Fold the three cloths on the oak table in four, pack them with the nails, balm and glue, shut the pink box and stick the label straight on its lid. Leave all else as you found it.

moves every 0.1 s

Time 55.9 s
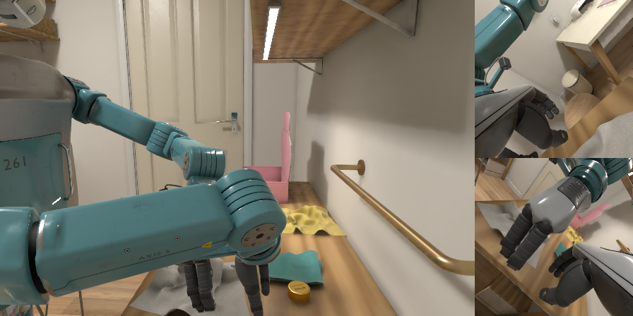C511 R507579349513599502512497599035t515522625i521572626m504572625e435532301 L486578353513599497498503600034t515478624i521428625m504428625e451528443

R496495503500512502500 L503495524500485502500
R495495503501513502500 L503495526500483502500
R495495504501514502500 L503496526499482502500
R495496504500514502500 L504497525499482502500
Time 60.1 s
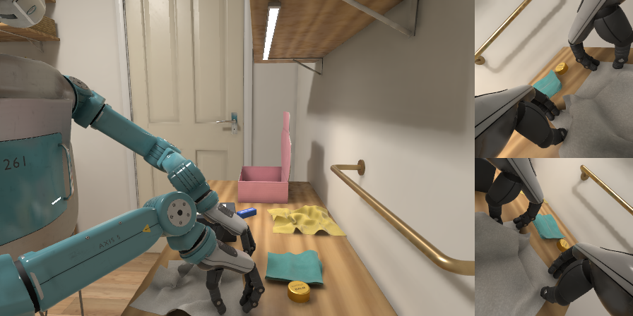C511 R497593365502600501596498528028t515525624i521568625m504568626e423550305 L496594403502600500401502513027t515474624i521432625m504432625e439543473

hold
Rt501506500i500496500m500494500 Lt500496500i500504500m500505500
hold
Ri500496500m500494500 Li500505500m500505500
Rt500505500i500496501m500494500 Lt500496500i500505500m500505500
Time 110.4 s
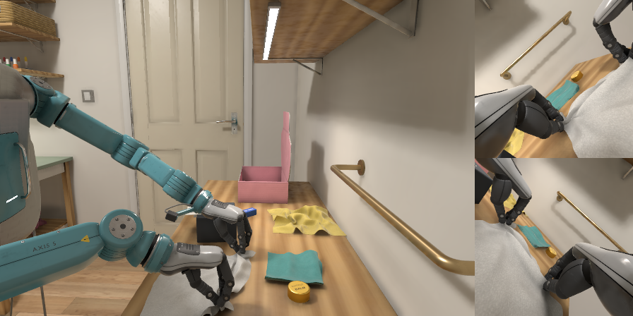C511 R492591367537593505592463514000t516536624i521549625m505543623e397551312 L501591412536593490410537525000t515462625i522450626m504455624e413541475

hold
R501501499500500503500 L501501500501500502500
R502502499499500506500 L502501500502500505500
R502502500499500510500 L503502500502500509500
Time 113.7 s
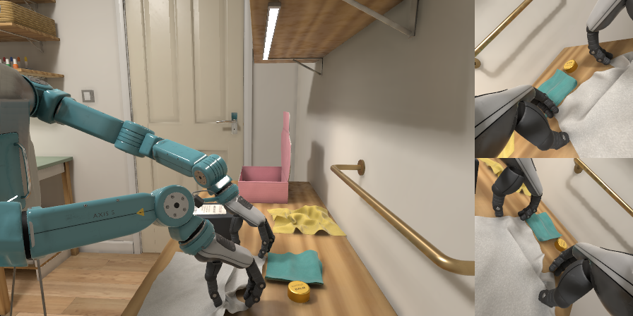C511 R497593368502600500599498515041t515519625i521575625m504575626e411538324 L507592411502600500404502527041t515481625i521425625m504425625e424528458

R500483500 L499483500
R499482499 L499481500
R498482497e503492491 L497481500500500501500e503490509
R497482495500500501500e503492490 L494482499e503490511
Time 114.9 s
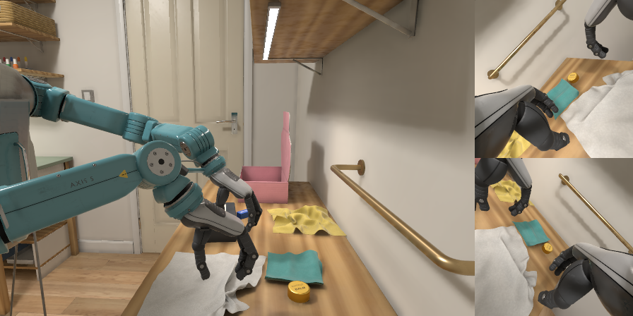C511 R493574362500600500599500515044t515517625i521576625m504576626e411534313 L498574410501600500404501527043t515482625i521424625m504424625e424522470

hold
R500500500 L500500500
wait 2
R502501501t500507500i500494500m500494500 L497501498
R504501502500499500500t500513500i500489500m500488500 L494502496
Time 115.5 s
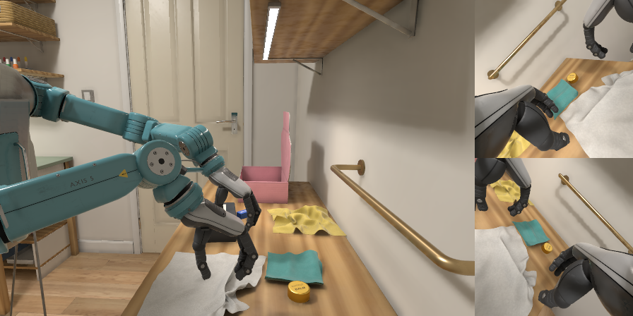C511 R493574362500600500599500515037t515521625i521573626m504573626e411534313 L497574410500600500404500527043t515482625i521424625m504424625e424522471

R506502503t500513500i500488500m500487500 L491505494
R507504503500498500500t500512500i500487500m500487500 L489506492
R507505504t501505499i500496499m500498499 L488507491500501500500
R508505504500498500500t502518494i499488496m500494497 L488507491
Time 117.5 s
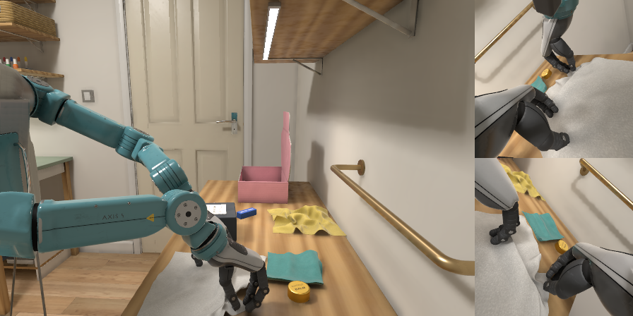C511 R501594366500600500597500525006t515536624i521557625m504558625e414535328 L484594399502600500405501530044t515482624i521424625m504424625e420534467

hold
R502501498500500499500
R503501497500500498500 L500501500
R505501495501500497500
R506501493501500497500 Lt500501500
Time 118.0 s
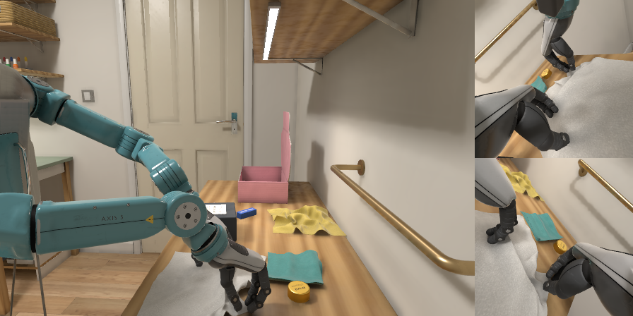C511 R503593365503600501597497525006t515536624i521557625m504558625e414535328 L484594399501600500405501530044t515482624i521424625m504424625e420534467

R507501492501500497500
R507502492501500497500
R507502492501500497500
R507502492501500497500
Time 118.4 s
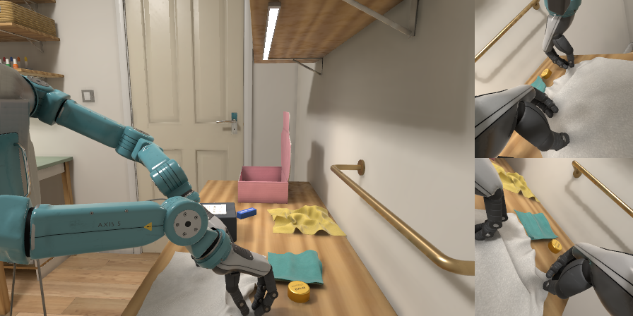C511 R506593362507600502597493525006t516537624i521557625m504558625e414535327 L484594399501600500405501530043t515482624i521424625m504424625e420534467

R507502492500500497500t499499500
R507502492500500497500 Lt501501500
R506502492501500497500
R506502492501500497500
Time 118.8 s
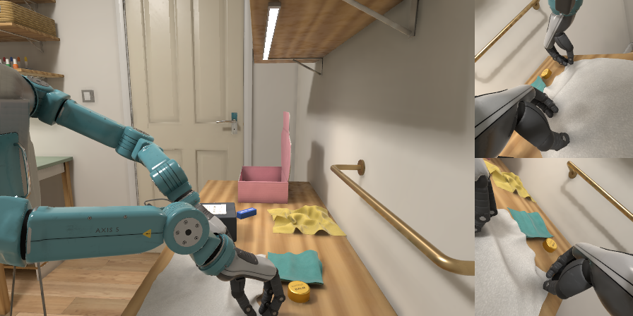C511 R509593359511599503596488525006t516537624i521557625m504558625e414535326 L484594399501600500405501530044t515482624i521424625m504424625e420534467

R506502492500500497500t498498500 Lt501502500
R505502493500500498500
R504502495500500498500
R503502497 Lt500501500
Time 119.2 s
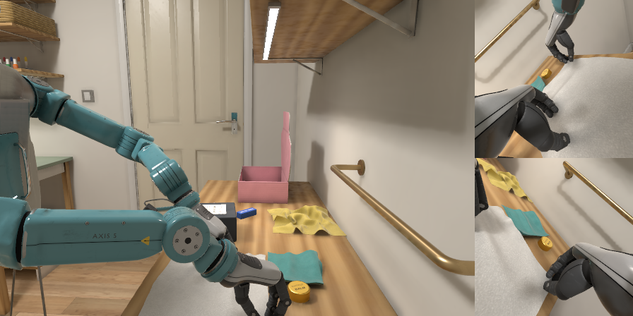C511 R511593357514599504596485525006t515537624i521557625m504558625e414534326 L484594399501600500405501530044t515483624i521424625m504424625e420534467

R502502498t499498501
hold
hold
hold
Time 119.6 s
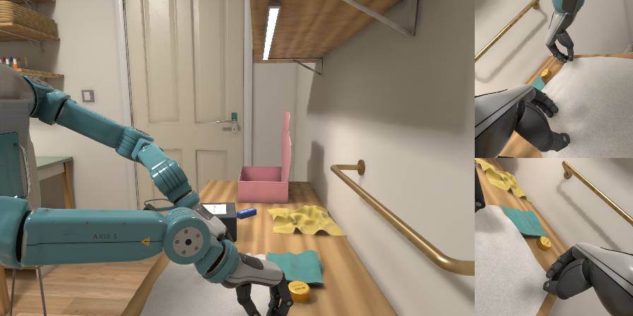C511 R511593356515599503596485525006t515536624i521557625m504558625e414534327 L484594399501600500405501530044t515483624i521424625m504424625e420534467

R499497500t499492501i500506500m500506500 L501497500t500504500i500497500m500497500
R498492500500500501500t499484501i500511500m500511500 L501492500t500505500
R497485500500501503500t500481500i500516500m500516500 L501485501t500503500
R493481500499503504500t501484499i500517500m500516500 L502482504500499500500t500500501
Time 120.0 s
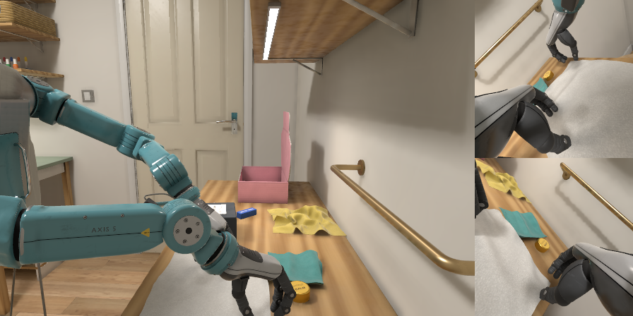C511 R510590356513599503596487524031t514522625i521568625m504568625e414534324 L484590399501600500405501530051t515487624i521421625m504421625e421532468

R487484502499504504500t501492499i500511500e498498484 L503484506500497500500t500499500
R482490502500505504500e495502482 L504488507500496500500
R479492501500505504500e493506483 L504491507500497500500
R478494501499505503500e492508485 L504494508500497500500
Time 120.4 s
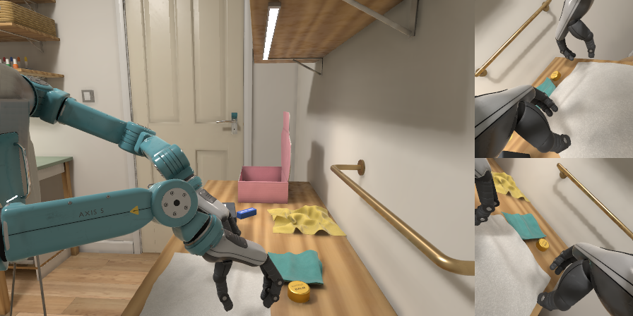C511 R502584356507600501598492517050t515514624i521579625m504579625e412535317 L485585402502600500403502525050t515486624i521421625m504421625e421530470

R478496502499505503500 L504496509500497500500
R478498502500504503500 L504496509
R478498502500503503500 L504497508500498500500
R478499502500503502500 L504498508500498500500
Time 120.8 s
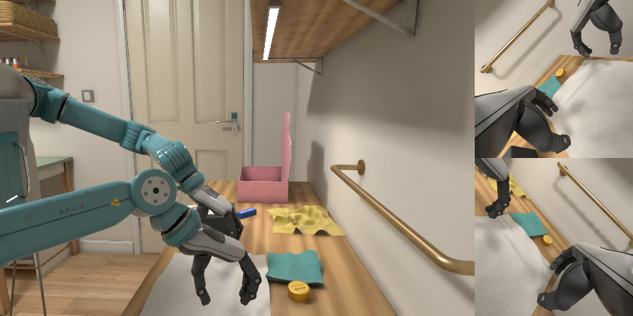C511 R494583357504600501599496512050t515514624i521579625m504579625e408538312 L487583405502600500403502522050t515486624i521421625m504421625e421529472

R480499501500503502500 L504499507500498500500
R482500501500502502500 L504500506
R487500501 L503500505500499500500
R491500501500501501500 L502500504
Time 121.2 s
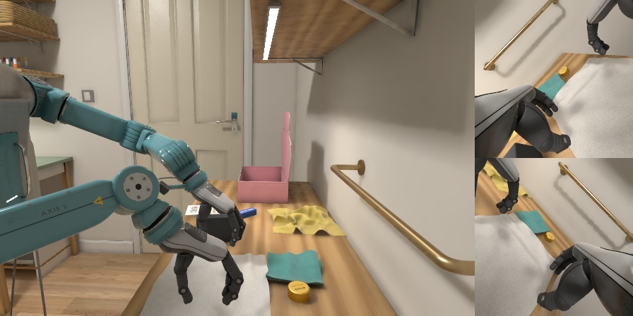C511 R486583358503600500600497508050t515514624i521579625m504579625e405540308 L488583408501600500402502520050t515486624i521421625m504421625e421529473

R495500501
R498500500
hold
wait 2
R500503500 L500503500
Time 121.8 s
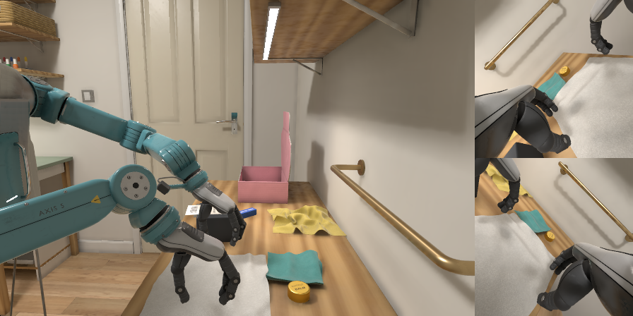C511 R485583358502600500600498508050t515514624i521579625m504579625e404541308 L489583408502600500402502520050t515486624i521421625m504421625e421529473

R500507501 L500507500
R500511501 L500511500
R501513501 L500513500
R501515500 L500514500
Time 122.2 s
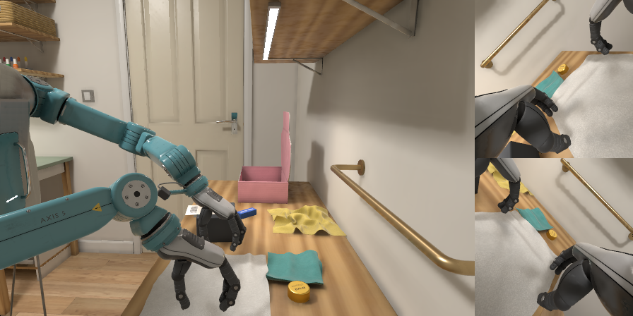C511 R485587358502600500600498508050t515514624i521579625m504579625e404542309 L489587408501600500402501520050t515486624i521421625m504421625e420531472

R500514500 L500514500
R500513500 L500514500
R500511500 L500512500
R500509500 L500508500e500501499
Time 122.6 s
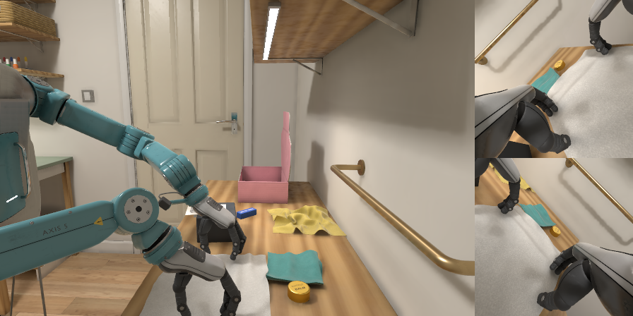C511 R485592358502600500600498508050t515514624i521579625m504579625e403544310 L489593408501600500402501520050t515486624i521421625m504421625e419533471

R500506500 L500506500e501499500
R500503500
R500502500
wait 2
Rt500506500i500495500m500495500 Lt500495500i500505500m500505500
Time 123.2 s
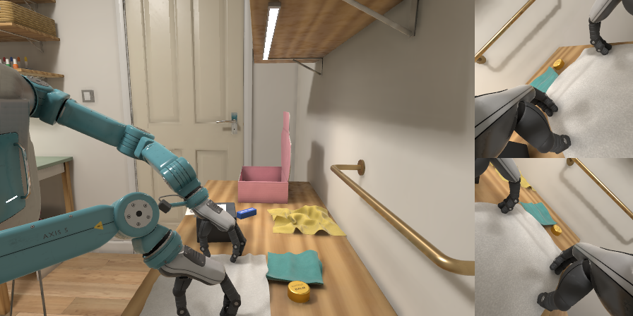C511 R485594358502600500600498508050t515514624i521579625m504579625e403544310 L489594408501600500402502520050t515486624i521421625m504421625e420533471

hold
Ri500495500m500495500 Li500505500m500505500
Rt501505500i500495500m500495500 Lt500496500i500505500m500505500
Ri500495500m500495500 Lt500496500i500505500m500505500
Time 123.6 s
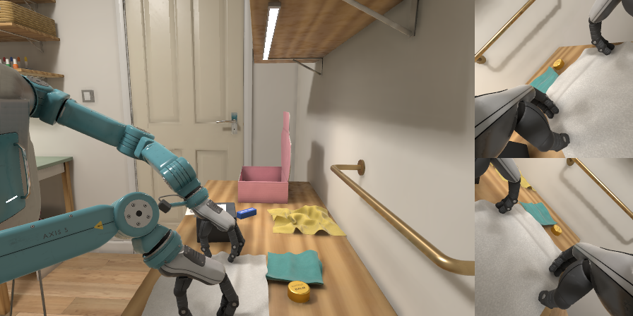C511 R485594358502600500600498508039t515519624i521573625m504573625e403544310 L489594408501600500402501520040t515483624i521427626m504427625e420533471

Rt501504500i500495500m500495500 Lt500496500i500505500m500505500
Rt500504500i500495500m500495500 Lt500496500i500506500m500505500
Rt500504500i500495500m500495500 Lt500496500i500506500m500505500
Rt500505500i500494500m500495500 Lt500496500i500506500m500505500
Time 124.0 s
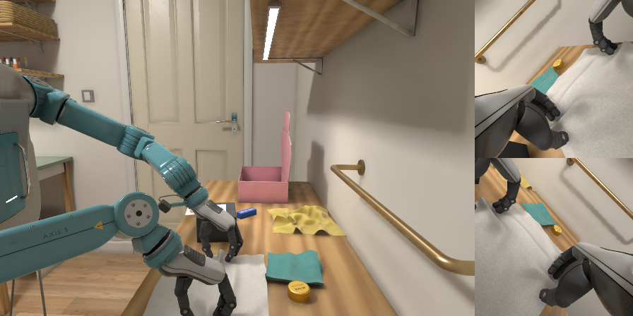C511 R485594358502600500600498508030t515522624i521566626m504566625e403544310 L489594408501600500402501520030t515479624i521434626m504433625e420533471

Rt500505500i500494500m500495500 Lt500495500i500506500m500505500
Rt500505500i500494500m500495500 Lt500495500i500506500m500505500
Rt500505500i500494500m500494500 Lt500495500i500506500m500505500
Rt500506500i500494500m500494500 Lt501495500i500506500m500505500
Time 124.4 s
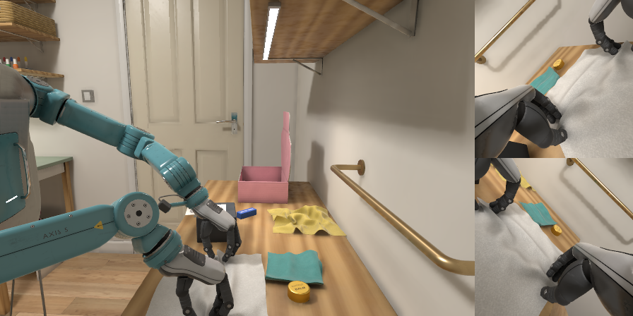C511 R485593358502600500600498508018t515526625i521559626m504560626e403544310 L489594408502600500402502520019t515475624i521442626m504440625e420533471

Rt501506500i500494500m500494500 Lt501495500i500506500m500505500
Rt501506500i500494500m500494500 Lt500494500i500507500m500505500
Rt500506500i500493499m500494500 Lt500494500i500507499m500505500
Rt500506499i500493498m500494499 Lt500494500i500507498m500506500
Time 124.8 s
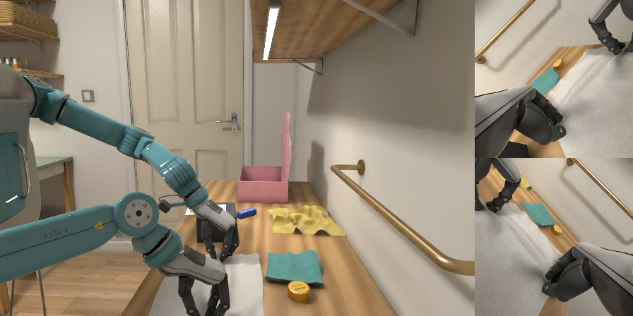C511 R485593358502600500600498508007t515532625i521553626m504553626e403544310 L489594408502600500402502520008t515470625i521448626m504445626e420533471

Rt500506500m500494500 Lt500494500m500506500
Lt500493499m500506499
Rt501507498i500497499m500498498 Lt500496499i499500500m500501499
Rt501512496i499493497m500496497 Lt501491498i499503499m500502499
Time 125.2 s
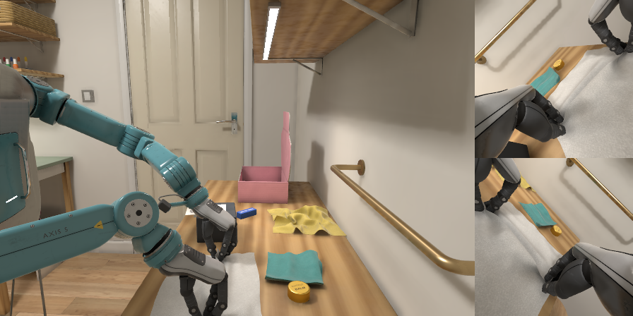C511 R485593358502600501600498508001t515533626i521549625m504549627e403544310 L489593408502600500402502520001t515467625i522452625m504450626e420533471

Rt501514496i499492497m500495497 Lt501488497i499506498m500504498
Lt501487496i499507497
Li499507497
hold
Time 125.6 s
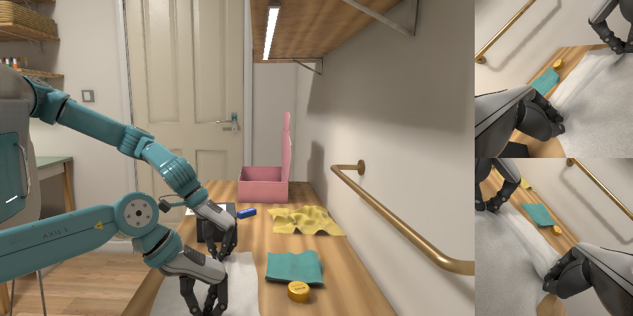C511 R485593358502600501600498508000t515535625i521547625m503548625e403544310 L489593408502600500402502520000t515465625i521451625m504451626e420533471

hold
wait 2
R499501500t502521492i498487494m501493496 L499501500t502479492i499513494m501507496
R499499500t504534484i497479489m502488494 L499499500t504467485i497522489m501511494
R499496500t505541477i496474484m502487492 L499496500t505460479i495526486m501514492
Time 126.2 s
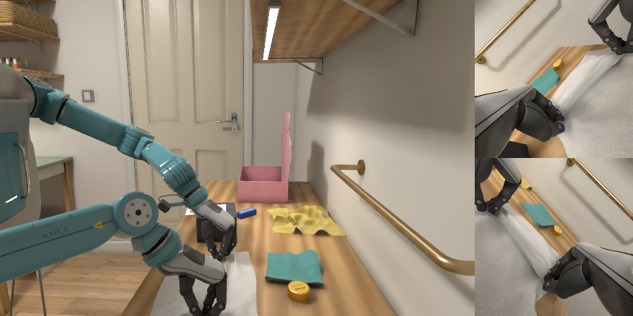C511 R485593358502600501600498508000t515537625i522547625m504544624e403545310 L488593408502600500402502520000t516464624i524453625m505452625e420533471

R500493500 L499493500t505461479i494524486
R500492500t506540478m502489493 L499491500t506460478i495525485m501513492
R500491500i496475485 L499491500i496526485
R500490500e503494496 L499491500
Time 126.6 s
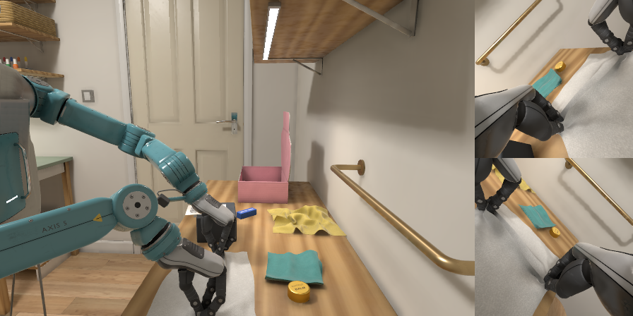C511 R485590358502600500600498508000t513539624i521546624m504546624e403544309 L488590408502600500402502520000t514462624i521453625m504453624e420531472

R499491500m502487492 L499491500t506461478m502513492
R499491500 L500491500
R500491501 L500491500
R500491500 L500491500t506460478
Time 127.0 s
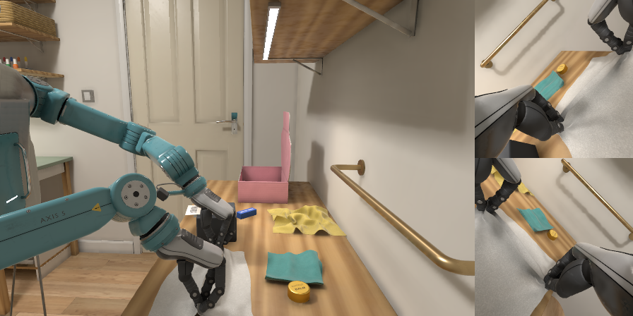C511 R485586358502600500600498508000t513540624i521545624m504546625e404542308 L488587408502600500402502520000t514462624i521453625m504454624e420530473

R499492500 L499492500
R499492500 L499492500
R500493500 L500493500
R500495500 L500495500
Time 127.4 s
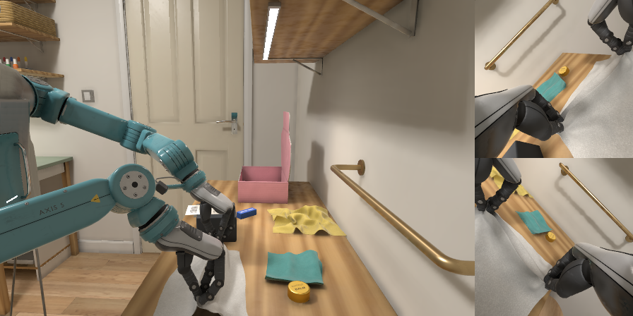C511 R484583359502600500600498508000t513540624i521545624m504546625e405541308 L487583408502600500402502520000t514462624i521453625m504454624e421529474

R500497500 L500497500
L500498500
R501499500
hold
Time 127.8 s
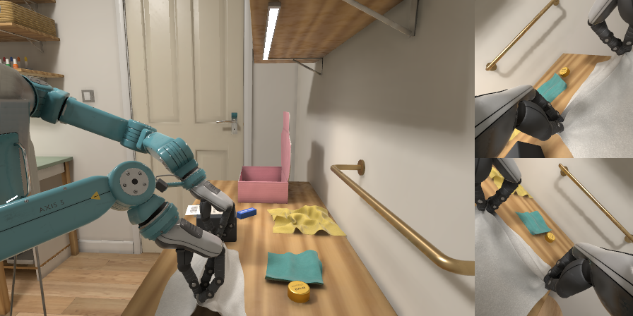C511 R484582359502600500600498508000t513540624i521545624m504546625e405540308 L487582408502600500402502520000t514462624i521453625m504454624e421528474

hold
hold
R500496500 L500496500
R499492500 L500492500
R499487500 L499487501
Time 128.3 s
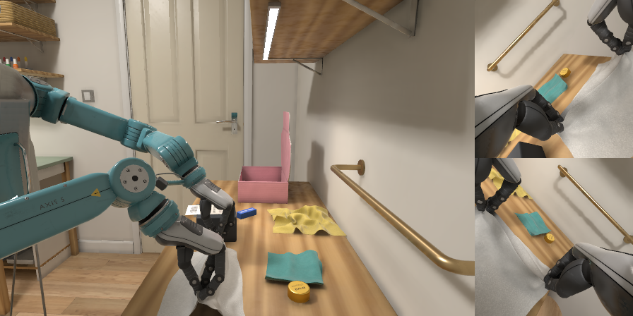C511 R484581359502600500600498508000t513540624i521545624m504546625e405540307 L487581408502600500402502520000t514462624i521453625m504454624e421528474

R498484500 L498484501
R498482500 L498482501
R496482500 L497482502
R495483501 L495482502
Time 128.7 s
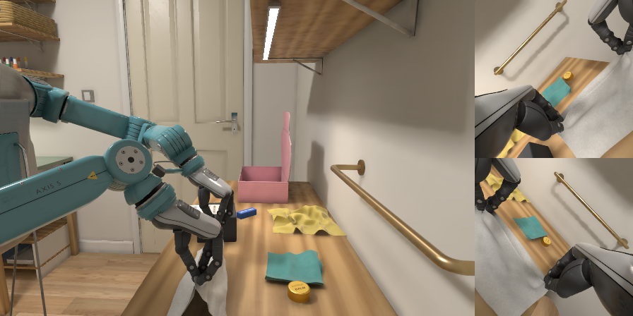C511 R484574359502600500600498508000t513540624i521545624m504546625e406538306 L487574409502600500402502520000t514462624i521453625m504454624e422525476

R494483501 L494483502e502490506
R493484501 L493484502
R491485502 L491485503
R488487503 L488488503
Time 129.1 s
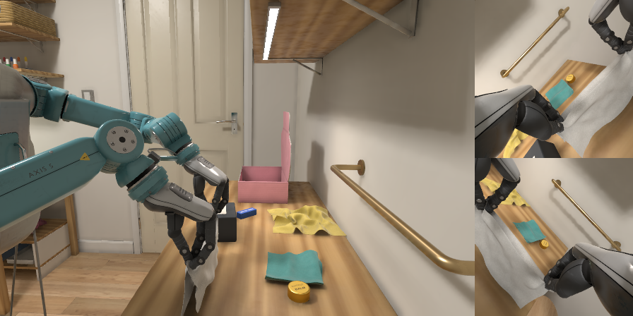C511 R481567359502600500600498508000t513540624i521545624m504546625e406536305 L484567410502600500402502520000t514462624i521453625m504454624e422522479

R486489503 L486489503
R484493503 L484492503
R483495503 L483495503
R482497503e496500494 L482498503
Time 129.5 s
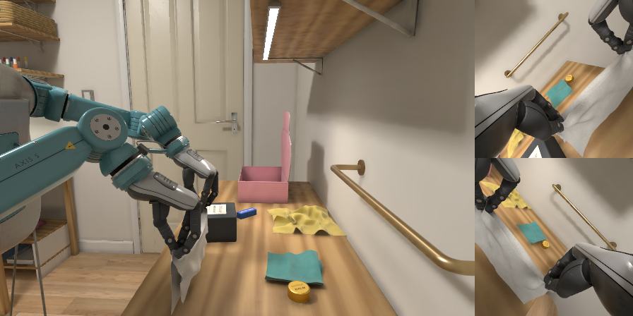C511 R474562361502600500600498508000t513540624i521545624m504546625e405537303 L477562411502600500402502520000t514462624i521453625m504454624e420521483

R482499502 L482499503
R482501502 L482500502
R482501502 L482501502
R482500502 L482501502
